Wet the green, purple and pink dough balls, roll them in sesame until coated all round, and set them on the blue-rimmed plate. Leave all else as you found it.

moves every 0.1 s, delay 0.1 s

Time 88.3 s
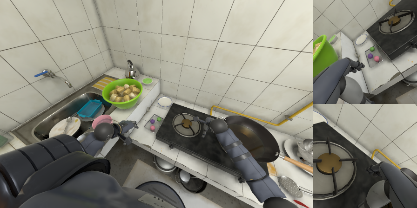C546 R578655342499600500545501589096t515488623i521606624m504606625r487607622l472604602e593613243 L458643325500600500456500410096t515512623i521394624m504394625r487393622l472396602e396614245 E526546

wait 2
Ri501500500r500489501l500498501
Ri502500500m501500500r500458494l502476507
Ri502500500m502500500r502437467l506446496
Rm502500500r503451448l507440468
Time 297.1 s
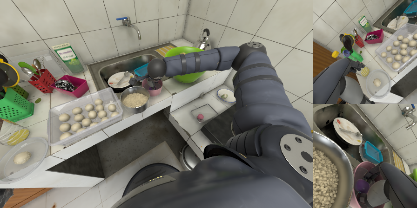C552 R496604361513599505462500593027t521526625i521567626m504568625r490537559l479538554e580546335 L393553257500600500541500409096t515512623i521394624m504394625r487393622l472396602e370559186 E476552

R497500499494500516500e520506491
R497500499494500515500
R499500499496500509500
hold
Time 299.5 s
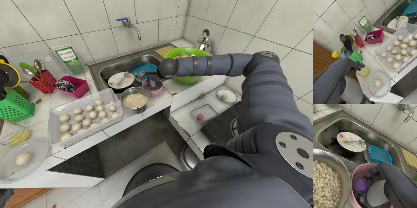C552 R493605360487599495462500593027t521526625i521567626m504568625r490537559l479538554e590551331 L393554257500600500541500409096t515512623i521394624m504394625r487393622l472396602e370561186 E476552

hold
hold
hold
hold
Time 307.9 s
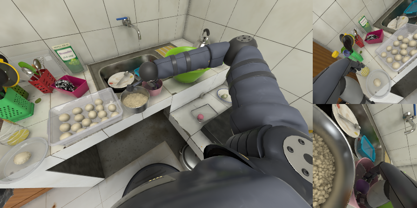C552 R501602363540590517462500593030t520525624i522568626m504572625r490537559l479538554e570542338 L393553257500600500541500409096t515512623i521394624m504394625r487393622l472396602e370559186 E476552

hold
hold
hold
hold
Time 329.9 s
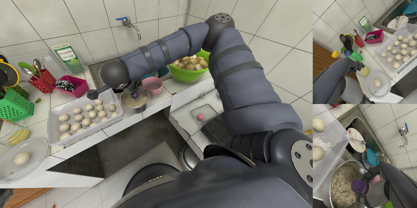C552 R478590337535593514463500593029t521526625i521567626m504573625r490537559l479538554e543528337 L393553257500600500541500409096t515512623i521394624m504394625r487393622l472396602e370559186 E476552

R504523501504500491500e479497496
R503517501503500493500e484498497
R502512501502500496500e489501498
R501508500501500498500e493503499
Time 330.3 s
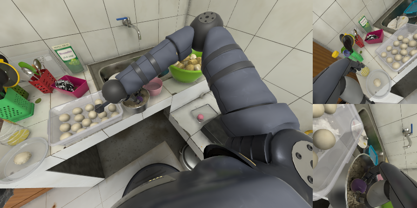C552 R480600337547586519462500592029t521526625i521567626m504573625r490537559l479538554e535528336 L393553257500600500541500409096t515512623i521394624m504394625r487393622l472396602e370559186 E476552

R500503500500500499500e497503500
hold
hold
hold
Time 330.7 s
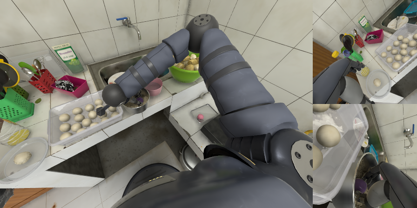C552 R480602338549585520462500593029t521526625i521567626m504573625r490537559l479538554e533529336 L393553257500600500541500409096t515512623i521394624m504394625r487393622l472396602e370559186 E476552

hold
hold
Rt493494500i503507500m502501501r500502505l500501505
Rt492487499i503514499m502506500
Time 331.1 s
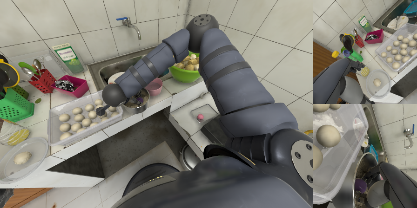C552 R480602338549585520462500593029t521526625i521567626m504573625r490537559l479538554e533529336 L393553257500600500541500409096t515512623i521394624m504394625r487393622l472396602e370559186 E476552

Ri502512499
Rt499494500i500505500
R500502500m500501500r500501501
R500504500r500501501l500500501
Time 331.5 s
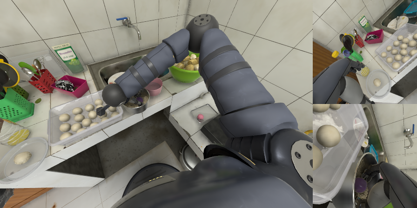C552 R480602338549585520462500593050t514514624i524580625m506578625r490539564l479539559e533529336 L393553257500600500541500409096t515512623i521394624m504394625r487393622l472396602e370559186 E476552

R499507499i500499500r500501501
R499508499t500501500r500500501
R499506500
R500502500
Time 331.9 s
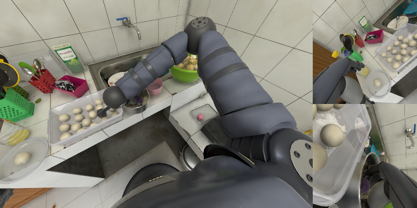C552 R479605337549585520462500592049t515515624i524578625m506579625r490540565l479539560e532530336 L393553257500600500541500409096t515512623i521394624m504394625r487393622l472396602e370559186 E476552

hold
Rt501500500
hold
hold
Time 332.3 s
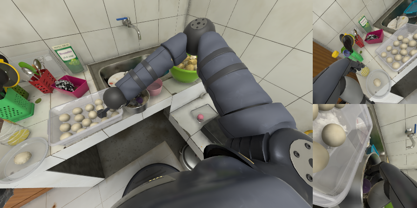C552 R479605337549585520462500592048t515515624i524578625m506578625r490540566l479539560e532531336 L393553257500600500541500409096t515512623i521394624m504394625r487393622l472396602e370559186 E476552

hold
hold
hold
hold
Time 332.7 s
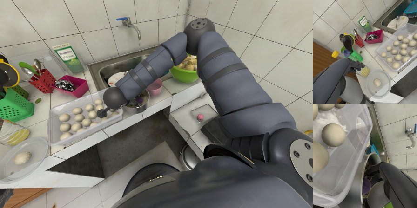C552 R479605337549585520462500593048t515515624i524578625m506578625r490540566l479539560e532531336 L393553257500600500541500409096t515512623i521394624m504394625r487393622l472396602e370559186 E476552

hold
hold
hold
hold
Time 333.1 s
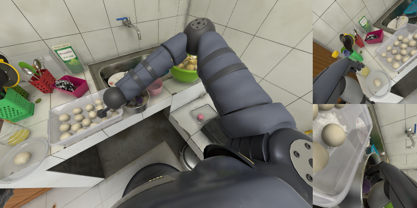C552 R479605337549585520462500593048t515515624i524578625m506578625r490540566l479539560e532531336 L393553257500600500541500409096t515512623i521394624m504394625r487393622l472396602e370559186 E476552

Ri500501500
hold
hold
hold
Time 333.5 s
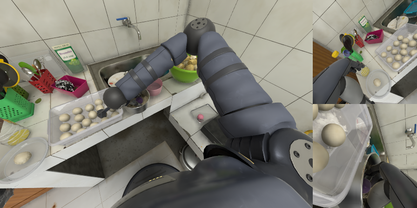C552 R479605337549585520462500593048t515515624i524579625m506578625r490540566l479539560e532531336 L393553257500600500541500409096t515512623i521394624m504394625r487393622l472396602e370559186 E476552

hold
Ri501500500
hold
Rt503503500i498499500m498497500r500497499l501498498
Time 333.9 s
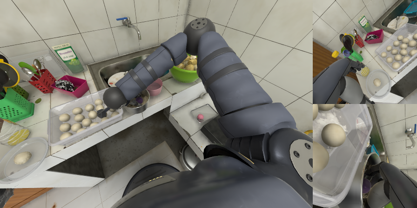C552 R479605337549585520462500593048t515515624i524579625m506578625r490540566l479539560e532531336 L393553257500600500541500409096t515512623i521394624m504394625r487393622l472396602e370559186 E476552

Rt506512500i497491500r500498494l501499495
Rt505511500r500499493
Ri499491500
Ri500494500l500500499
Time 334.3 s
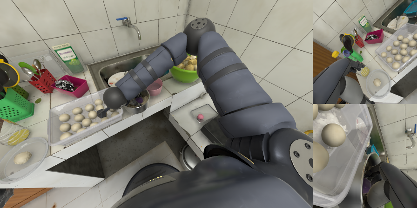C552 R479605337549585520462500593035t520524625i521572625m504576625r490538561l479538555e532531336 L393553257500600500541500409096t515512623i521394624m504394625r487393622l472396602e370559186 E476552

hold
hold
hold
hold
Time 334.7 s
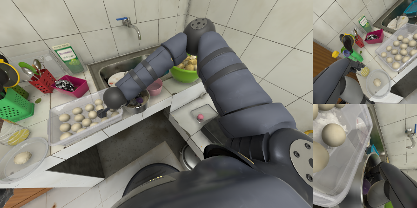C552 R479605337549585520462500592033t520524625i522568626m504576625r491538559l479538554e532531336 L393553257500600500541500409096t515512623i521394624m504394625r487393622l472396602e370559186 E476552

hold
hold
hold
hold
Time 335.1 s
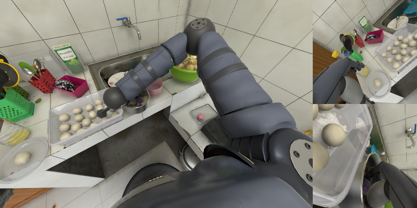C552 R479605337549585520462500592033t520524625i522568626m504576625r491538559l479538554e532531336 L393553257500600500541500409096t515512623i521394624m504394625r487393622l472396602e370559186 E476552

hold
R497500501498500506500
R494499501495500513500
R494499500493500516500
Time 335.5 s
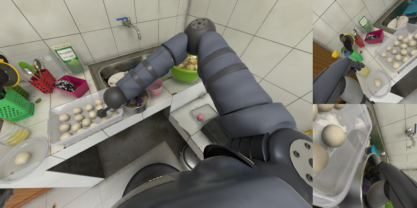C552 R479605337546587519462500593033t520524625i522568626m504575625r491538559l479538554e534531337 L393553257500600500541500409096t515512623i521394624m504394625r487393622l472396602e370559186 E476552

R495499500493500516500
R495500499493500516500e527505504
R495500498493500517500
R495499498493500517500
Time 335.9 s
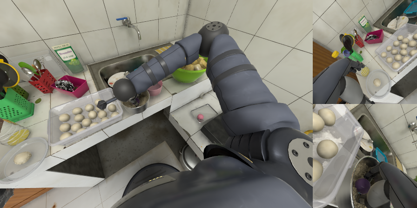C552 R475606337523597509462500593032t520524625i521567626m504575625r491538559l479538554e545533339 L393553257500600500541500409096t515512623i521394624m504394625r487393622l472396602e370560186 E476552

R496499499493500517500
R497499499494500516500
R497499498494500515500
R496499498494500515500e523510498
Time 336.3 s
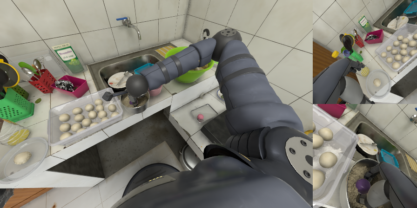C552 R473605336498600499462500592032t520524625i521567626m504575625r491538559l479538554e558538340 L393553257500600500541500409096t515512623i521394624m504394625r487393622l472396602e370559186 E476552

R496499499494500515500
R497500499494500515500
R498500498494500514500
R501498497
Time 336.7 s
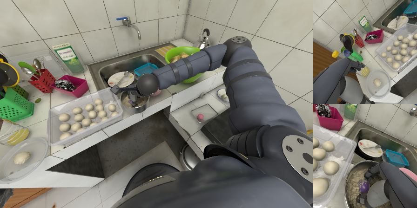C552 R470604335475596490462500593032t520524625i521567626m504575625r491538559l479538554e568544339 L393553257500600500541500409096t515512623i521394624m504394625r487393622l472396602e370559186 E476552

R504495496
R506494496501500497500
R508494497502500495500
R509496499503500494500
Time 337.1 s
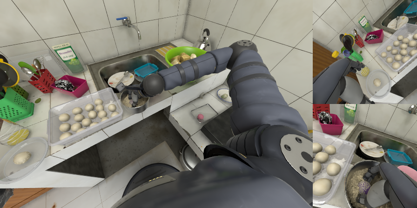C552 R471603333471595488462500593032t520524625i521567626m504575625r491538559l479538554e572545338 L393553257500600500541500409096t515512623i521394624m504394625r487393622l472396602e370559186 E476552

R510497500503501492500
R509498502504500490500
R508499503505500488500e488485502
R508500504505500486500e481483501
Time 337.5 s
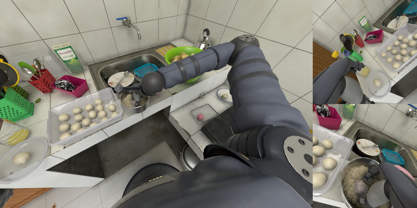C552 R476601333482598493462500593032t520524625i521567626m504575625r491538559l479538554e571541338 L393553257500600500541500409096t515512623i521394624m504394625r487393622l472396602e370559186 E476552

R508500504506500485500
R506502503506500485500
R504504503506500485500
R502506503506500486500
